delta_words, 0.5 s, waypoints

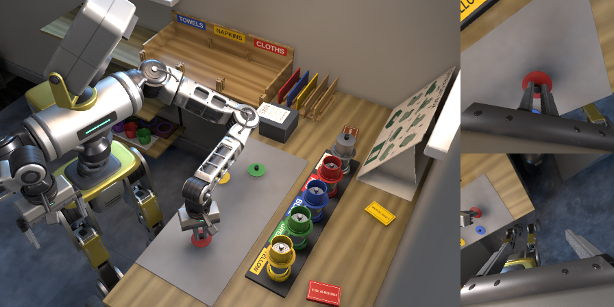R -402 860 593, 0 100 0, -72 0 -69, 110. L -106 1151 760, 0 100 0, -96 0 -27, 14. Base. Camera 1209, -1 73 69, 100 2 0

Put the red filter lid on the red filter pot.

R right 0 L right 155 up 85 away 76 close 5 B500500500
